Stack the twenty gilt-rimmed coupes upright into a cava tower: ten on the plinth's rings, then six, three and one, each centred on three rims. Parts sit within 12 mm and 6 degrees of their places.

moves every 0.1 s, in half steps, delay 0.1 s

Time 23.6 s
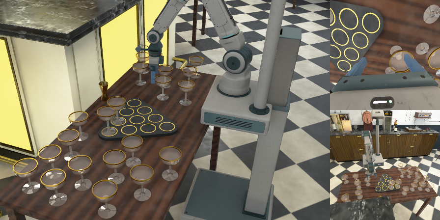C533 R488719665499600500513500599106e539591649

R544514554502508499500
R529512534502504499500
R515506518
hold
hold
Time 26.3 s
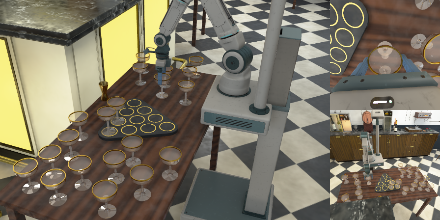C533 R495725669500600500519500598087e539592652

R469480405
R468484401498498501500
R467486399498498501500
R467488399500498500500
R467490399500498500500
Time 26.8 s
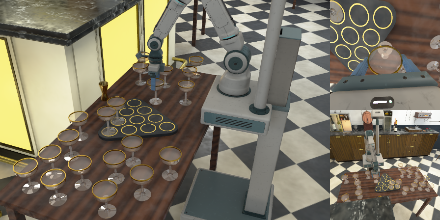C533 R487721645500600500518500598087e537590641

R465492400
R463496401498498501500
R461498401500496500500e475514464
R457498401
R456498403498498501500
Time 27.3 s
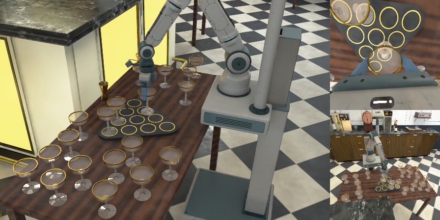C533 R477720619500600501515499599087e532592629

R451502407498498501500
R448504412
R446508424500498500500
R448510438
R461508461
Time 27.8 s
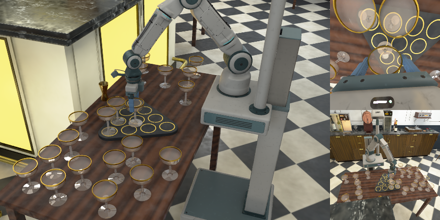C533 R463722596500600500514500599087e523599618

R476506479
R488502491
hold
hold
hold
hold
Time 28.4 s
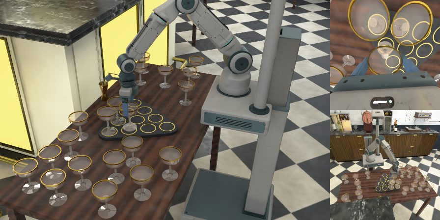C533 R459723592500600500514500599087e518604615

R497506503
R491516505
R490518508
R493516505
R499512503
R501508502
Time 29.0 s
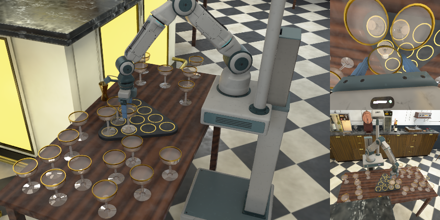C533 R457727593500600500514500599087e515606615

hold
R500500500
hold
hold
R502502499498500501510
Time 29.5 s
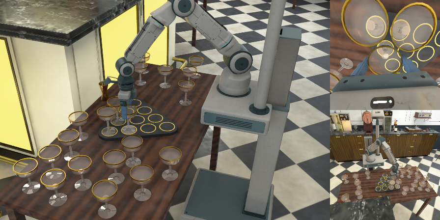C533 R457728593500600500514500599087e515607615

hold
R500500500500500500500
hold
R500494500
R501482502
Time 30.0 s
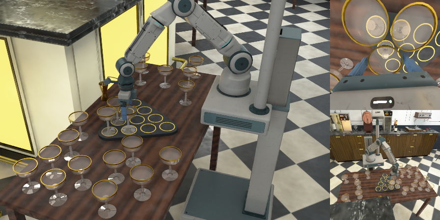C533 R457728593500600500514500599097e515607615

R500464500
R501448497
R503450484500496500508
R508464461500492500500
R514480431500482500500
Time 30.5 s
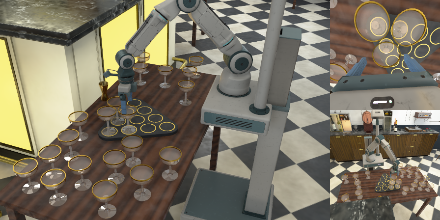C533 R458717589500600500511500599105e520602614

R516490407500470500500
R521500395500464500500
R521506391500462500500
R521510389500462500500
R519514390500460500500
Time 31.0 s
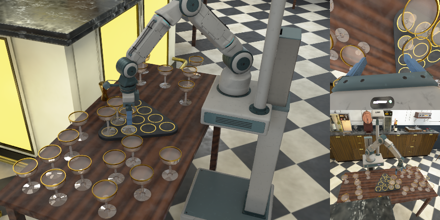C533 R462716565500600500483500599105e520604606

R519518398500464500500
R518520407500470500500
R515520427500480500500
R509516452498490501500
R504510475
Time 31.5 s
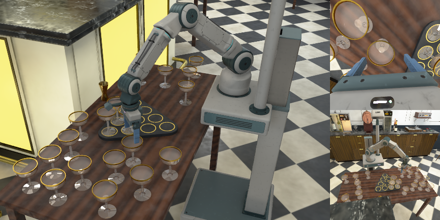C533 R466722540500600500458500591105e517613592

hold
hold
hold
R500510500
R499524498
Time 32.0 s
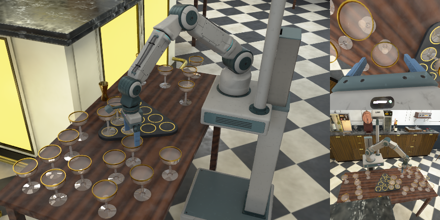C533 R467722539500600500458500591105e517613591

R499536498
R500540500
R500534500
R500524500
hold
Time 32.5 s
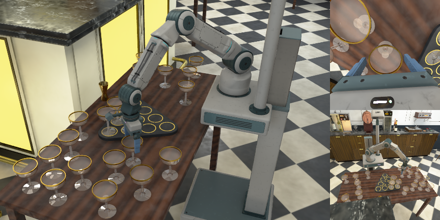C533 R466732539500600500458500591105e514618589

R501504502
hold
R500500500500500500478
hold
hold
hold
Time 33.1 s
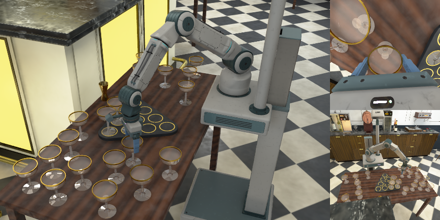C533 R467732539500600500458500591087e514619589

R500492500
R501482502500500500496
R504472511
R512466530
R521462554
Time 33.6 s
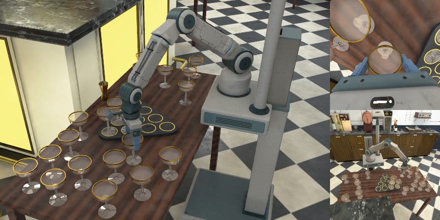C533 R468728541500600500458500591087e516614591

R530464579
R537468595
R539472601502498499500
R538472603
R534474604
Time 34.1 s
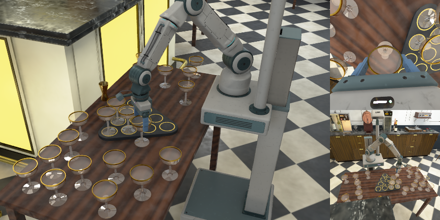C533 R477720565500600500457500590087e525599606

R529478606
R523482608500498500500
R513488610
R503494611
R485502609
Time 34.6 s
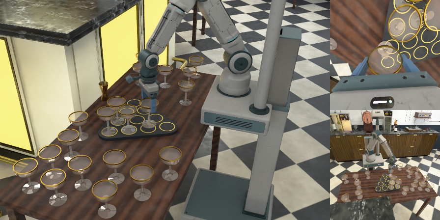C533 R482716591499600500456500590087e533592619

R466512603
R453522589
R441528567
R445526543500498500500
R459518521
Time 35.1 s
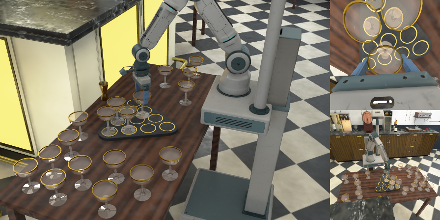C533 R471721614500600500456500590087e528595630

R477508508
hold
hold
hold
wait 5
R498508494
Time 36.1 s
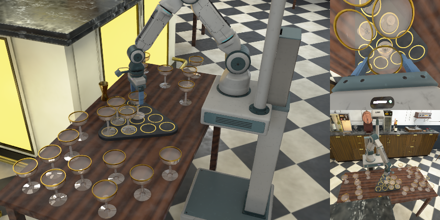C533 R467723616500600500455500589087e523598632

R495516491
R494520494
R494516496
R497512499
R500508500
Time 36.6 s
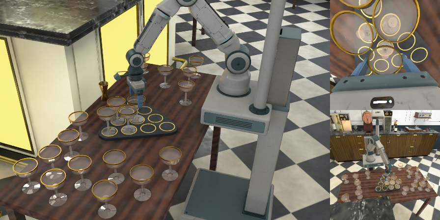C533 R465727614500600499455500589087e520601631

hold
hold
R500498500
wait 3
R500500500500500500510
hold
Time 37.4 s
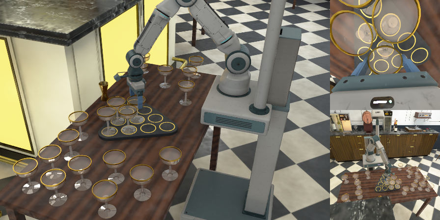C533 R465728614500600500455500589089e520601631

hold
hold
R500496500
R502486499
R502474499
R502458499
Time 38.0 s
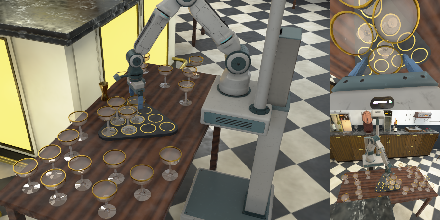C533 R466726614500600500455500589097e521600631

R500452511500500500509
R500460532500502500500
R500474555500508500500
R498486579500518500500
R498492596500528500500
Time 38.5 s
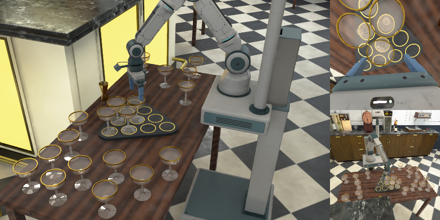C533 R466717620500600500458500591106e527596634

R498496603500534500500
R498498603500536500500
R497500601500538500500
R498500603500538500500
R498502603502536499500
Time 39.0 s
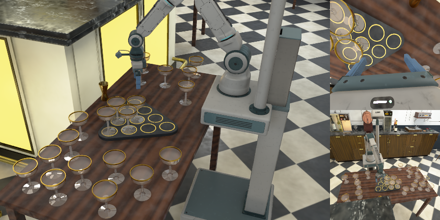C533 R465716649500600499490500600106e529596645

R498504603502536499500
R499504600500536500500
R500504602500538500500
R497506601500538500500
R497508601500536500500
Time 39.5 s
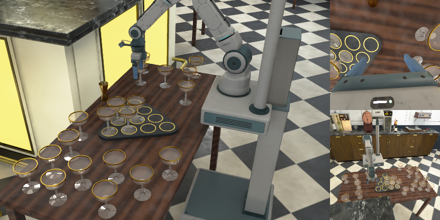C533 R465717673500600500521500598106e527600653

R497508601500536500500
R498508603500538500500
R500510602500536500500
R498514598501532502500
R498516592501522502500
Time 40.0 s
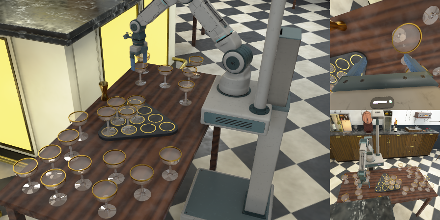C533 R464719700500600499552500585106e524607664

R499514575502512499500
R499510551
R499506528
R500502511
hold
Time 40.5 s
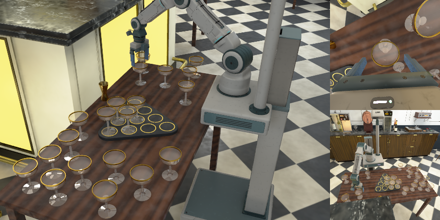C533 R464722718500600500562500579106e522615672

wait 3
R500500500
hold
hold
R498512501
R496524501
R496536501
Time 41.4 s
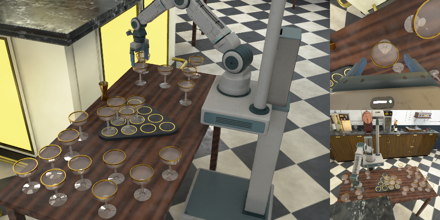C533 R463724718500600500561500579106e521617673

R498540501
R500534500
R500522500
R500510500
hold
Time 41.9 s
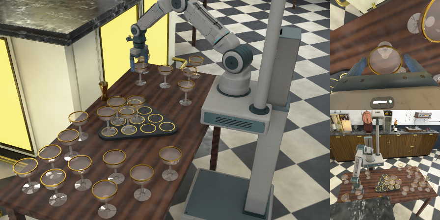C533 R463732718500600500561500579106e519621674

hold
R500500500500500500477
hold
hold
hold
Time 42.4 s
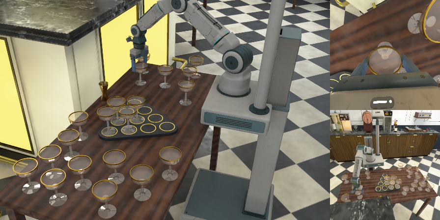C533 R463732718500600500561500579087e519621674

R500498500
R500490500
R501478497
R498468482
R494464460500504500500
R489468432500510500500
R486474412500516500500
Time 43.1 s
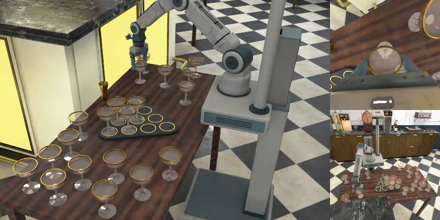C533 R462726712500600500563500578087e520615668

R485480397498518501500
R485484395498522501500
R486486393500522500500
R483488391500522500500
R485490391499522498500
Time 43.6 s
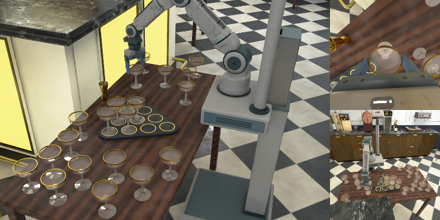C533 R458722685500600500576500565087e519607651

R484492393497522499500
R484496393498522501500
R484496393500522500500
R486500393500522500500
R484502393500522500500
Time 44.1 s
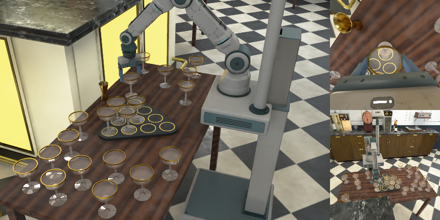C533 R454721659500600500587500549087e518604638

R486506405500516500500
R488508417498510501500
R492508441
R496506465
R499502485500500500500
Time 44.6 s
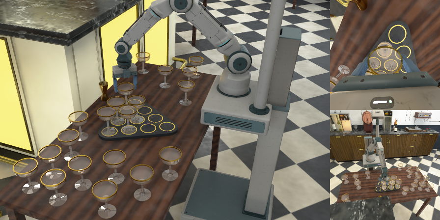C533 R450723635500600500593500538087e516605625

R499500496
hold
hold
R502506499
R501514497
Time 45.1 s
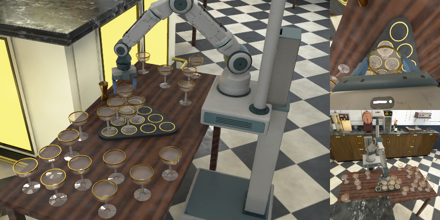C533 R450723634500600500593500538087e515606625

R501518497
R501518497
R501514497
R500508500
R500502500
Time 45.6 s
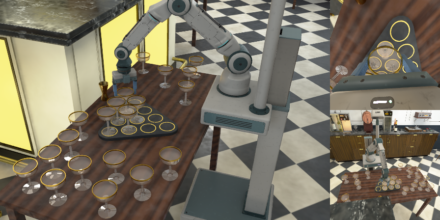C533 R450728634500600500593500538087e513608624

hold
hold
R500498500
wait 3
R500500500500500500510
R500500500500500500509
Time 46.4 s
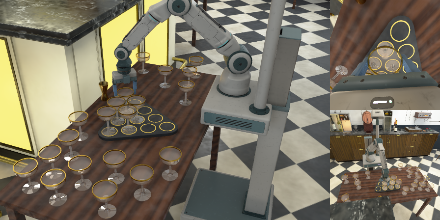C533 R450728634500600500593500538088e513608624

hold
hold
R500496500
R500486500
R503472501
R503456501
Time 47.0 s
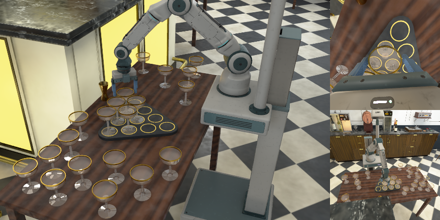C533 R450726634500600500593500538096e514607624

R508452510500500500509
R519462529500498500500
R534476554500494500500
R548486576500488500500
R557494590500482500500
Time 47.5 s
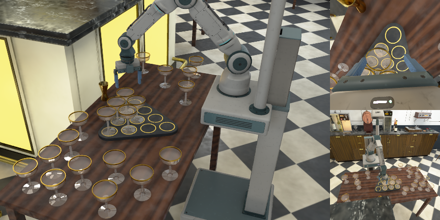C533 R457716644499600500591501542105e522599629

R561498595500480500500
R561500595502478499500
R561502595502478499500
R561504595501478497500
R562506597499478498500
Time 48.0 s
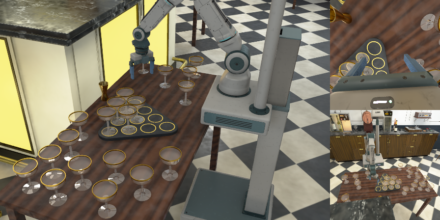C533 R473716669500600500581500559105e530595643

R561508595500478500500
R561510595500480500500
R561510595502480499500
R561512595502478499500
R560514591500480500500
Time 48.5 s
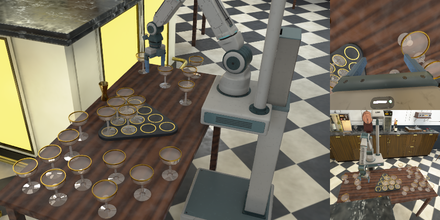C533 R490719694500600500567500574105e536595657

R552514583500486500500
R543514568502492499500
R528512545502496499500
R517508526
hold
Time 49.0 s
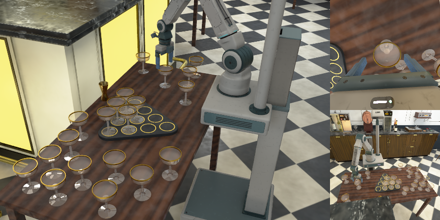C533 R499722710500600500561500579105e539598666

hold
hold
R500512500
R501524502
R500536500
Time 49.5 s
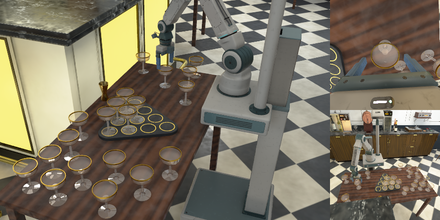C533 R500725710500600500562500579105e539599668

R500540500
R500532500
R500522500
R500510500
hold
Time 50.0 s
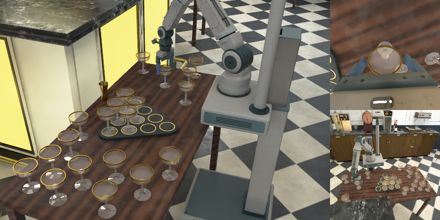C533 R500732710500600500562500579105e536603671

hold
R500500500500500500477
hold
hold
hold
R500494500
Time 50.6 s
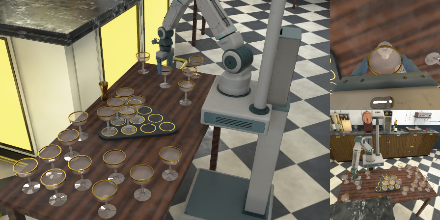C533 R500732710500600500562500579087e536603671

R500484500
R500476489
R500472470
R500472445500498500500
R500474422500496500500
